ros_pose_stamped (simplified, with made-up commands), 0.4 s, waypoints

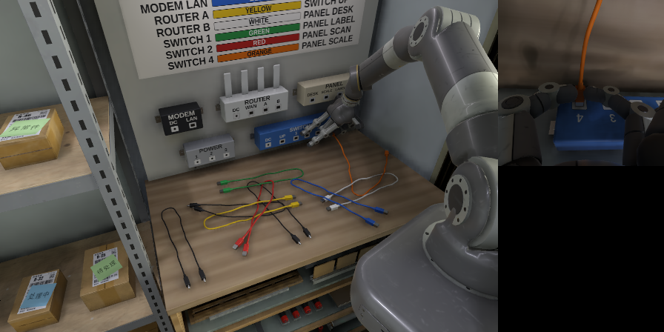R 712 -425 68, 33 -2 -95, 19 98 5, 7, tips 0 -17 157, 30 126 155, 0 13 159, -30 126 156. Base. Camera 2 438 711, 68 -44 -59, -56 -82 -4
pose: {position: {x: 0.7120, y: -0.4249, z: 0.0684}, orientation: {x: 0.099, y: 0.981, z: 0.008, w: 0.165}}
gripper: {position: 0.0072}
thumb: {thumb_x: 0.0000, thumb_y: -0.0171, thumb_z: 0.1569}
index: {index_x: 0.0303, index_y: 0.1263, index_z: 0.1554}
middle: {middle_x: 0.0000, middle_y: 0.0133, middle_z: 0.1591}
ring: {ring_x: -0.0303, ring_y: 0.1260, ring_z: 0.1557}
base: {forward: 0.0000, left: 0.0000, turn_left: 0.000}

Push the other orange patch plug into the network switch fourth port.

pose: {position: {x: 0.7192, y: -0.4269, z: 0.0760}, orientation: {x: 0.101, y: 0.951, z: -0.004, w: 0.294}}
gripper: {position: 0.0000}
thumb: {thumb_x: 0.0000, thumb_y: 0.0020, thumb_z: 0.1446}
index: {index_x: 0.0303, index_y: 0.1266, index_z: 0.1551}
middle: {middle_x: 0.0000, middle_y: -0.0166, middle_z: 0.1384}
ring: {ring_x: -0.0303, ring_y: 0.1283, ring_z: 0.1524}
